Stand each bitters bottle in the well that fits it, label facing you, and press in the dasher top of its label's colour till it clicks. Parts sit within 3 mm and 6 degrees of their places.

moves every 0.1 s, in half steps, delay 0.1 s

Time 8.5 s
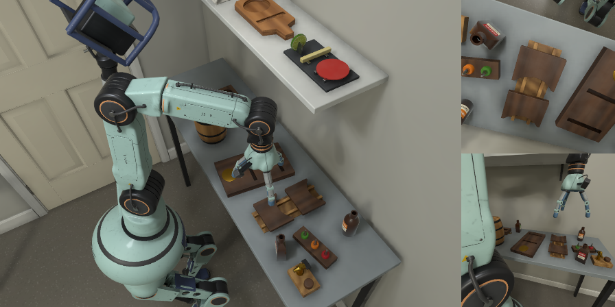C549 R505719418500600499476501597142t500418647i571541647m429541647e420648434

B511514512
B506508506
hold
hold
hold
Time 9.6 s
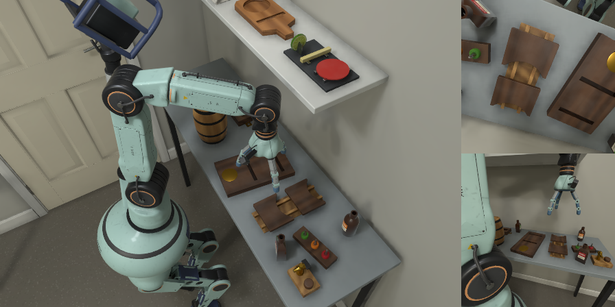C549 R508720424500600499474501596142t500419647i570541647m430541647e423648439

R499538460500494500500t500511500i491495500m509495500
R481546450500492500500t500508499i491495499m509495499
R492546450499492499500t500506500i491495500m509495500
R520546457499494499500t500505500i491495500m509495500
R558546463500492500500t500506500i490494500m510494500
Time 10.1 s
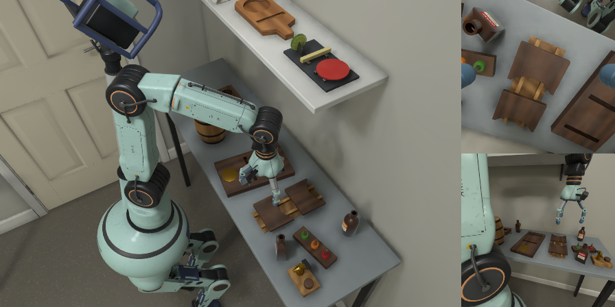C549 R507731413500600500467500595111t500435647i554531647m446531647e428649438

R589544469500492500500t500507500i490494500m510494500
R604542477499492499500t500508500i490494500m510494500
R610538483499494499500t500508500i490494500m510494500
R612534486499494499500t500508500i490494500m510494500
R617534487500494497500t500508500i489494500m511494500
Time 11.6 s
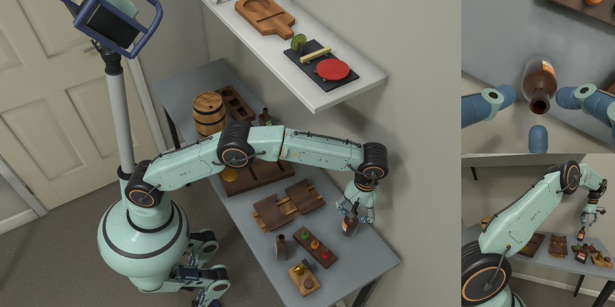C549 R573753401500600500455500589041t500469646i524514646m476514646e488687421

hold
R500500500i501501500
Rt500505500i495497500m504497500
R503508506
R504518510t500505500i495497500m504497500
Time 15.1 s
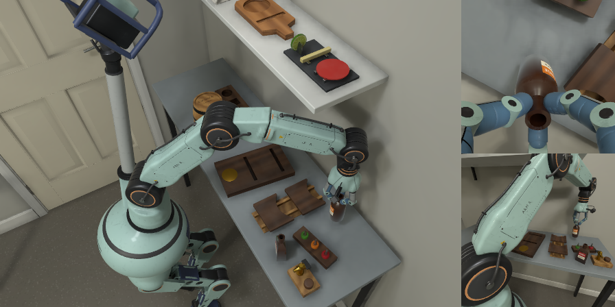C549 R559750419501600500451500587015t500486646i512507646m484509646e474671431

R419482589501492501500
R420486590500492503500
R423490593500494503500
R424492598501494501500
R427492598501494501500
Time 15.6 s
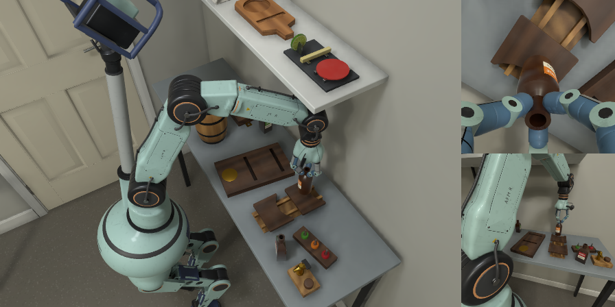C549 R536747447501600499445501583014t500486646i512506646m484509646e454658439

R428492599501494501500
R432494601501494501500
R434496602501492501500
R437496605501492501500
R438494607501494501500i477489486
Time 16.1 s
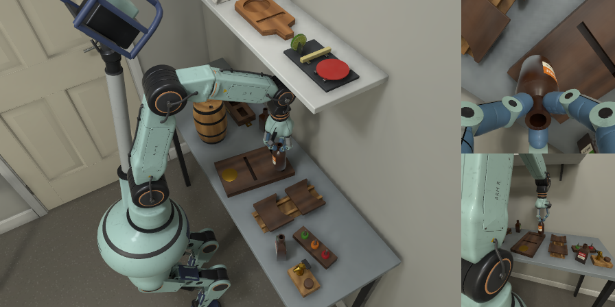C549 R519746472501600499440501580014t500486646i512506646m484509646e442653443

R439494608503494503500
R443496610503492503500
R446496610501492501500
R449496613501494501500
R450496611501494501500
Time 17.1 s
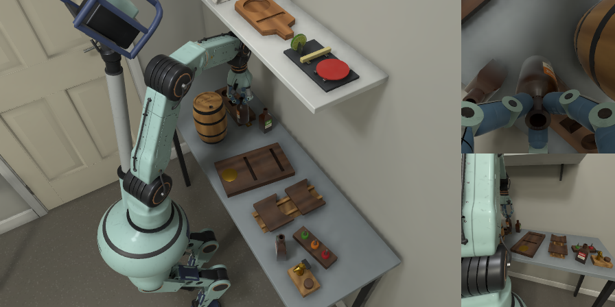C549 R491745534500600499430501572014t500486646i512507646m484509646e445659464

R460504616503494500500
R462506615501494501500
R464510618501494501500i477490485m524487484
R467514612503494500500
R469514602503494500500
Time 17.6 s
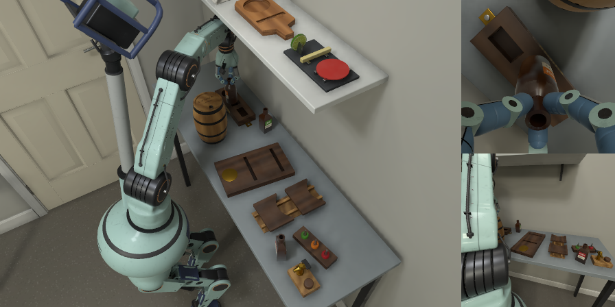C549 R481747565500600499426501567014t500486646i512507646m484509646e447672486

R476512580503494500500
R485510552
R493504525
hold
hold
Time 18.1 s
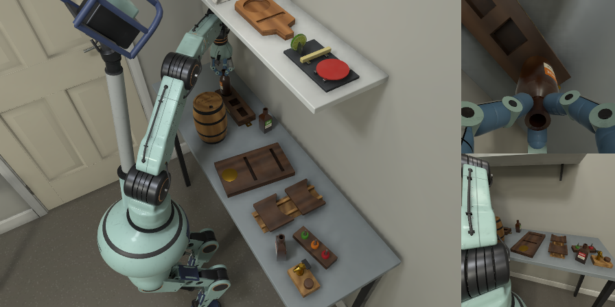C549 R477750578500600500424500565014t500486646i511507646m484508646e446681497

R501498499
Rm525489484
hold
R501500501
R503500500
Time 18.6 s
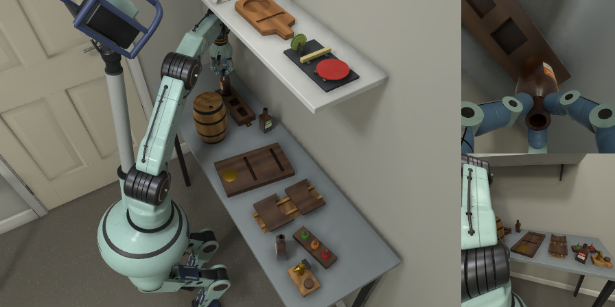C549 R477750578500600500424500565014t500487646i512507646m484509646e446681497

hold
hold
hold
R499500501500498500500
R500502503501494501500
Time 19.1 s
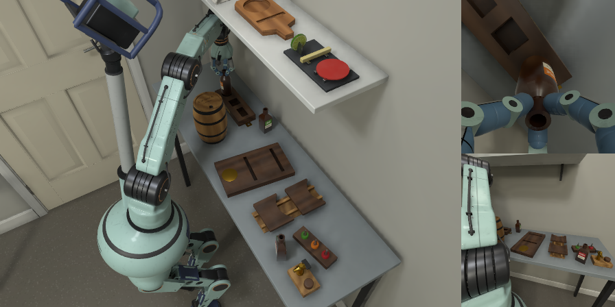C549 R477750578500600500424500565014t500487646i512507646m484509646e446681497

R501504504501492501500
R501506504501492501500
R500506503501492501500
R500506503501492501500
R500504503501492501500
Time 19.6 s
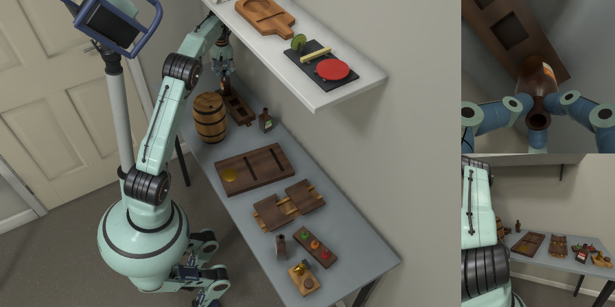C549 R478752579498600501419498559014t500487646i512507646m484509646e447682497

R501504504503492500500
R500506503503494500500
R500508500
R500510500t499516491m526489483
R500510500
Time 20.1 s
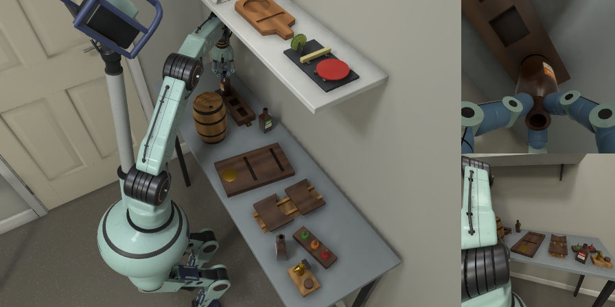C549 R478754580498600502417497556014t500487646i512507646m484509646e447683497

R500508500
R500508500
R500510500
R500510500
R500508500
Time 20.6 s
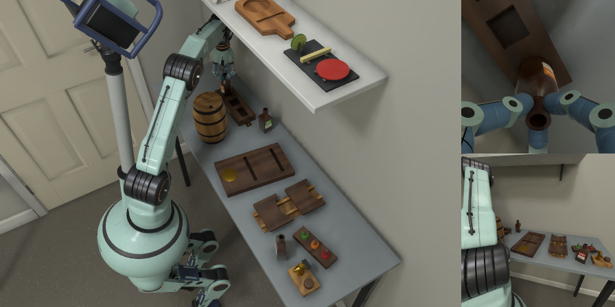C549 R478757580498600502417497556014t500487646i512507646m484509646e448683498

R501508499
R501510499
R500510500
R500506500
hold
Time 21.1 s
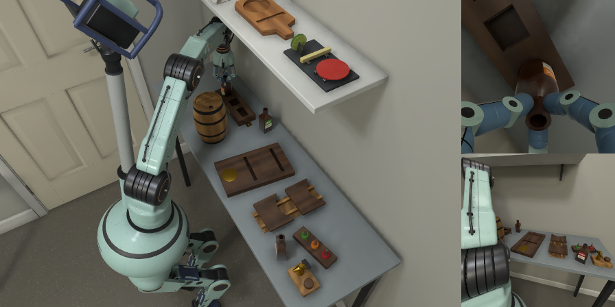C549 R478760580498600503417497556014t500487645i512507646m484509646e448683498

hold
R500502500t500508496i488494494m514494493
Rt500499500i499500500m501500500
Rt500498500i502501500m499501500
Rt500496500i504502500m497502500
Rt500489500i511506499m492505499
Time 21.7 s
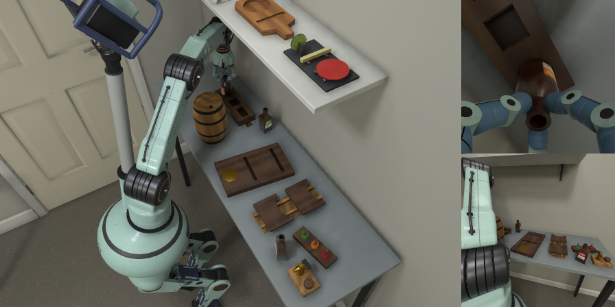C549 R478760580498600503417497556020t500484646i514509646m481511646e448683498

Rt500483501i516509500m485509500
Ri513507500m489506500
Rm496502501
Ri502501500m501499500
Rm502499500
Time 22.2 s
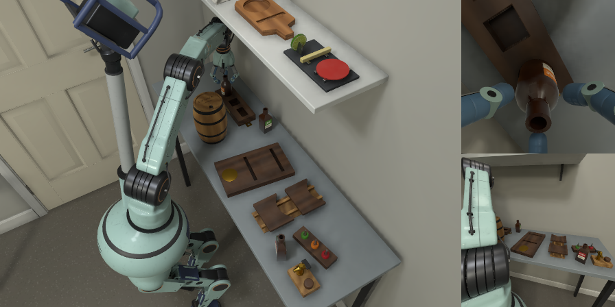C549 R478760580498600502417497556051t500467647i529517646m470517647e448683498

R500490500
R500472500
R505464493500498500500
R514464479
R530472459499494499500
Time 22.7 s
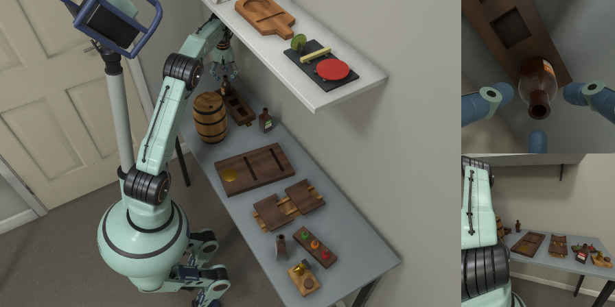C549 R479754578498600502416497555050t500467647i528517646m471517647e448681496

R548484434499490499500
R558492419499486499500
R566494412499486499500
R566494412499486499500
R566496412499486499500
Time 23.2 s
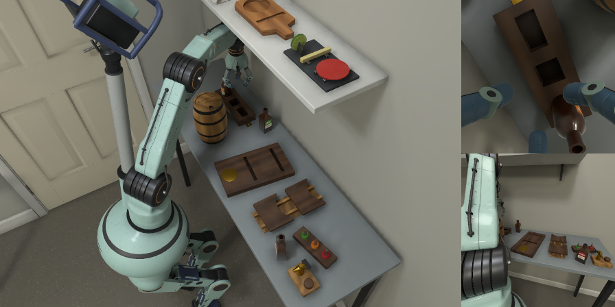C549 R495751556499600502410498544050t500467647i528517646m471517647e452671481

R566496412499486499500
R567498411497486500500
R564502416497486497500
R560508420497486497500
R548514434499488499500
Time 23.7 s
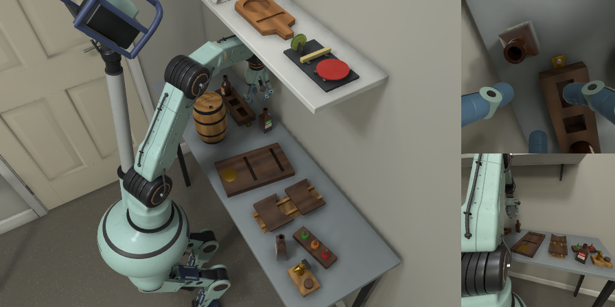C549 R512751532500600501405499532050t500467647i528517646m471517647e456666469

R533518456499492499500
R518514475499494499500
R506506492
R501500499
R500500500
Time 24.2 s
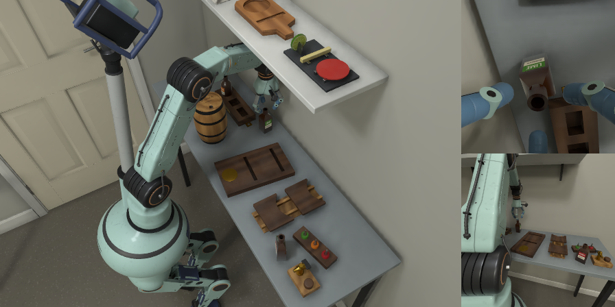C549 R517754526500600500404500527050t500467647i528517646m471517647e457666467

hold
R499504501t500505500i497498500m504498500
R498514504
R500524506t500505500i497498500m504498500
R498530504t500505500i497498500m504497500
R498528504t500505500i497498500m504497500
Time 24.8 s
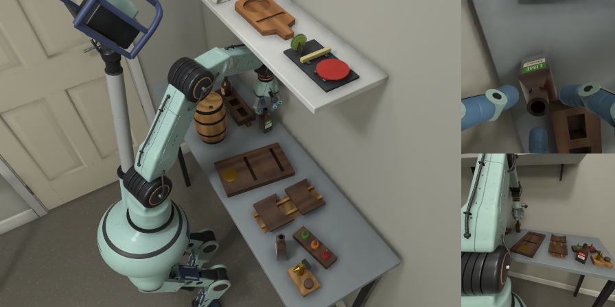C549 R517758526500600500404500527040t500473647i525515646m476514647e458667468

R499520501t500505500i497498501m504498500
R500512500t500505500i497498501m504498500
Rt500505500i496498500m504498500
Rt500505500i495497500m504498500
R500500500t500505500i495497500m504498500
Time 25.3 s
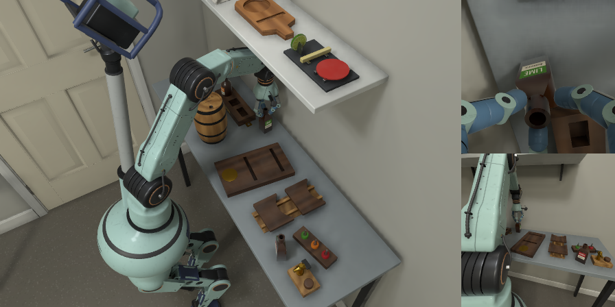C549 R517761527500600500404500527026t500482647i520512647m481511647e459668469

Rt500505500i495497500m504497500
Rt500503500i495497500m504497500
Rt500499500i495497500m500500499
Ri495497499m500500499
Ri495497499
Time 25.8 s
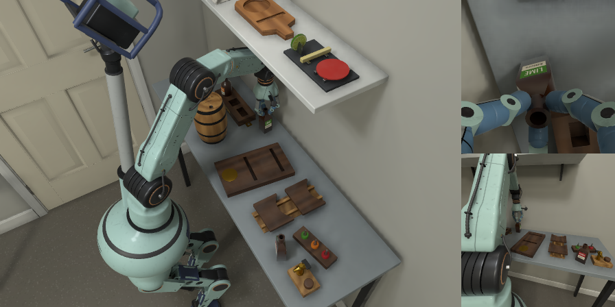C549 R517761527500600500404500527019t500483647i513507647m482510647e459668469

Rt500505498i495497497m506497498
Rt500513494i486492492m515491493
Rt500519490i479488485m523487486
Rt500517491i479489486m522488487
R499488501t500513494i484492490m518490490
R499468501500502500500
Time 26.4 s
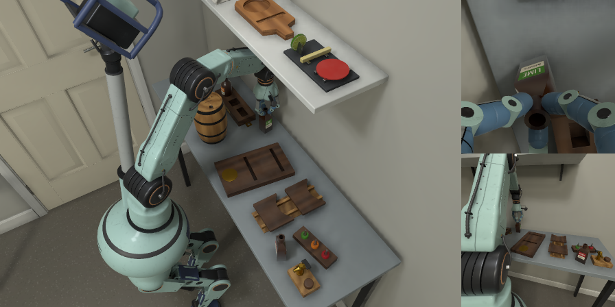C549 R517761527500600500404500527014t500486646i511506646m484509646e459668469

R491456511500516500500
R476456525500536500500i483492490
R465462538499552501500t500514492i481491488m520488488
R458470549499562501500t500516491i479490486m522487486
R454480553500570500500t500518490i477489484m524485484
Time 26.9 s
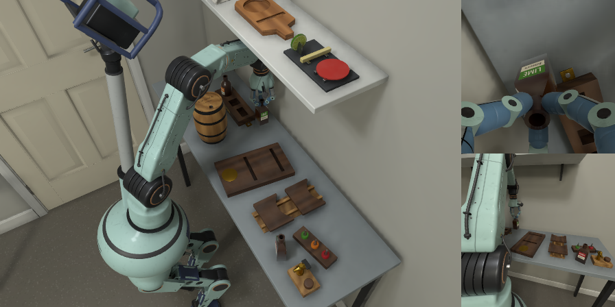C549 R511751533500600500416500555014t500486646i511506646m484510646e455666470

R454486553500572500500
R453490555501572501500
R453496558501570501500
R454500556501570501500
R453504555501572501500
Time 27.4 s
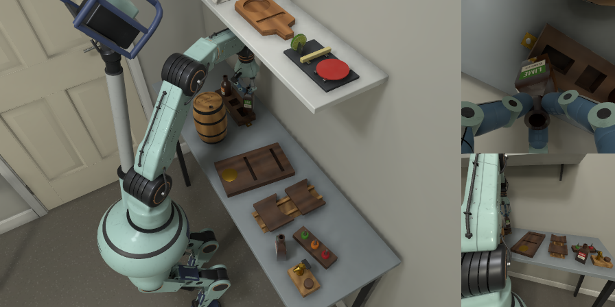C549 R498748549501600500468500595014t500486646i511506646m484509646e452669478

R453508555500570500500
R456510552500564500500i477490485
R464510544501554501500
R475508532501540501500
R485506516501524501500
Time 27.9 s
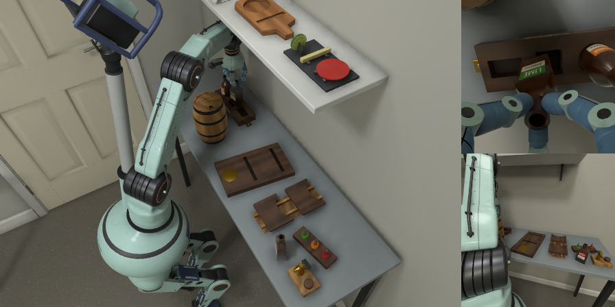C549 R487751563500600500527500596014t500486646i511506646m484509646e449673486

R494502505500510500500
R500498500500502500500
hold
hold
R499500501500502500500
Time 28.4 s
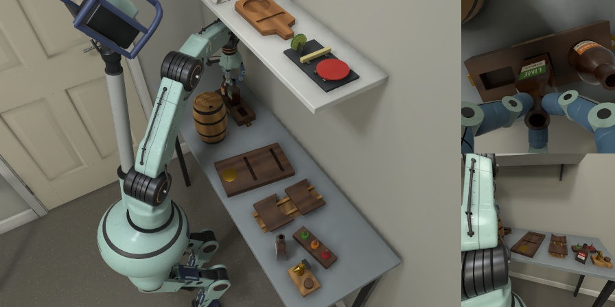C549 R486752564500600500534500594014t500486646i511506646m484509646e449673486

R497502503500504497500
R496504501499506496500
R496504501499508496500i477491485m525486483
R496506501500506497500
R499508501
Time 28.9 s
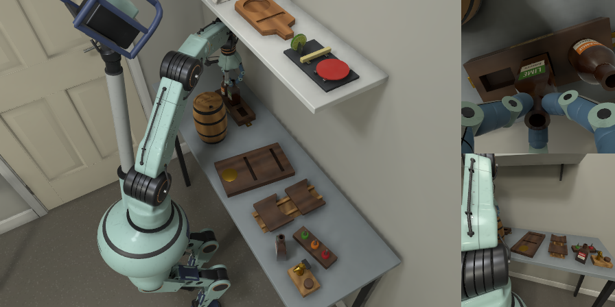C549 R485753564503600499539500592014t500486646i511506646m484510646e448673487

R499508501
R500510500
R500510500
R500508500500502500500
R500508500
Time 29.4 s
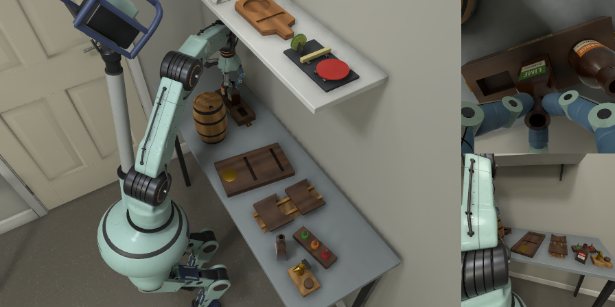C549 R485756565503600499539500592014t500486646i511506646m484510646e448674487

R500508500
R500510500
R499510499
R499510499t500517491i476492485
R500508500
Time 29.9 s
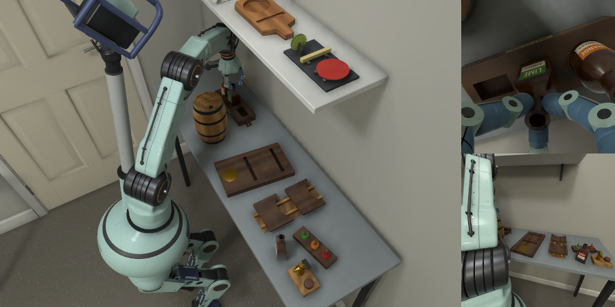C549 R485759565503600499540500592014t500486646i511506646m484510646e449674488

R500506500
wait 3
R500504500t500508496i487495494m514492493
Rt500499500i499500500m501500500
Rt500498500i502501500m498501500
Rt500496500i503502500m497502500
Rt500489500i510506500m492505500
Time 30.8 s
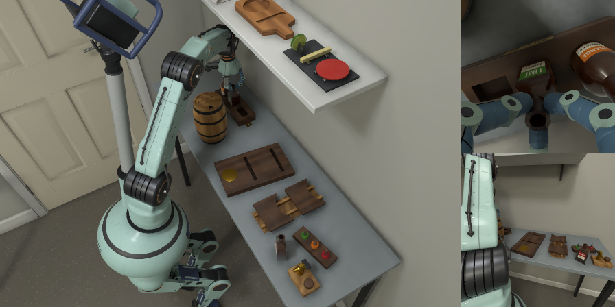C549 R485760565503600499540499592018t500485646i513508646m482511647e449674488

Rt500482500i518510499m485508499
Rt500486500i514508500m490505500
Ri508504500m496502500
Ri502501501
Rm501499500
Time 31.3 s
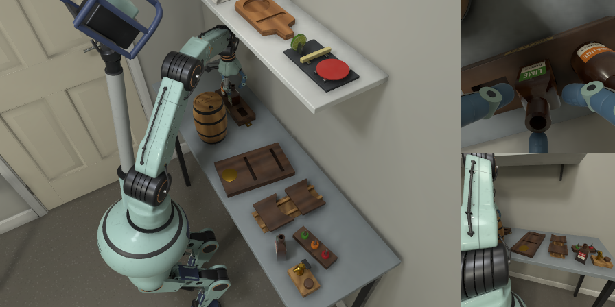C549 R485760565503600499540500592050t500467646i528517646m471517646e449674488

R500488500
R501470499
R503460486t500500501
R509462462
R515468434
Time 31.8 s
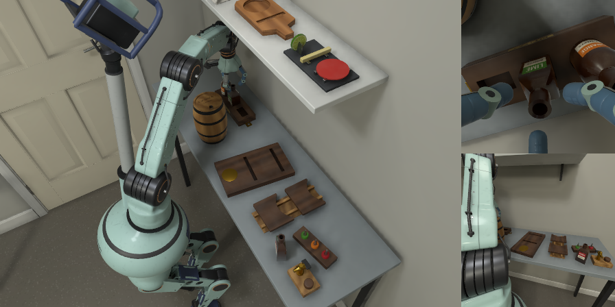C549 R485754562503600499540499592050t500467647i528517647m471517646e448671484

R522472406
R524480391500502500500
R524484385
R523488383499502501500
R521490385499504501500
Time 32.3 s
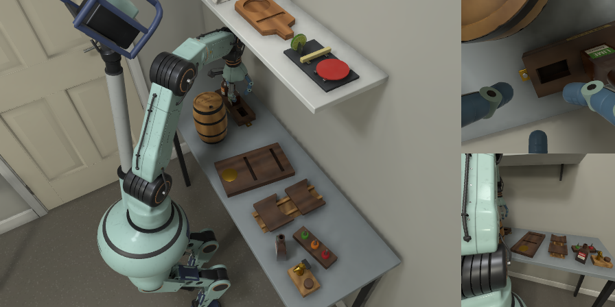C549 R491748535503600500540498592050t500467647i528517647m471517646e444658462

R520492383499504501500
R520494383499504501500
R520496386499504501500
R520498386497504500500
R520500386497504500500
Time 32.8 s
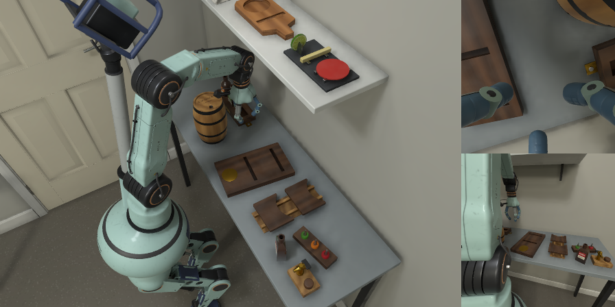C549 R496746503502600501544498590050t500467647i528517647m471517646e436651444

R519500382499504501500
R519500382499506501500
R520500380497506500500
R519502382497506500500
R519502382497506500500
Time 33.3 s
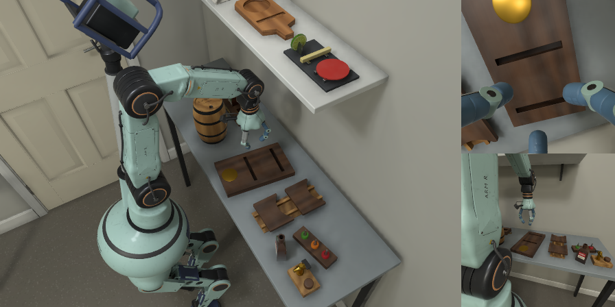C549 R501746470501600501548499588050t500467647i528517647m471517646e426649437

R521502385497504500500
R521504382497504500500
R521506382497506500500
R519506382497506500500
R520508383497504500500
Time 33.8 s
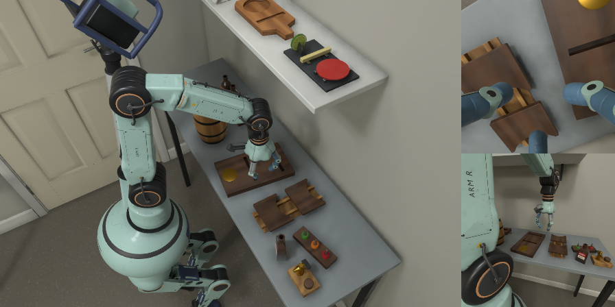C549 R506747435501600501553498585050t500467647i528517647m471517646e426649438

R523510383497504500500
R526512384497506500500
R526514384496506501500
R526516386
R527518391499504501500
